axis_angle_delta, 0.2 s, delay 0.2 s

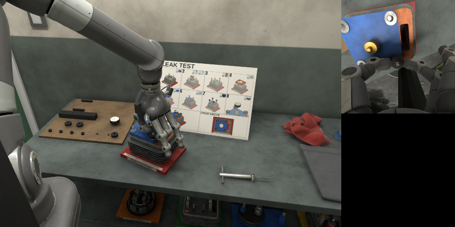R 346 -319 125, 0 -1 -100, -78 -63 0, 24, tips 0 -25 158, 30 97 175, 0 22 160, -30 96 176. Base. Camera -328 -270 622, 85 -14 -52, -16 -99 0

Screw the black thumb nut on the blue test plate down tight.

position: 0.0 0.0 -0.1; rotation: -0.05 0.21 -0.98 0.7; gripper: 3.6; thumb: 0.0 -0.8 0.0; index: 0.0 1.2 -0.7; middle: 0.0 0.8 -0.1; ring: 0.0 1.2 -0.7
base: 0.0 0.0 0.0
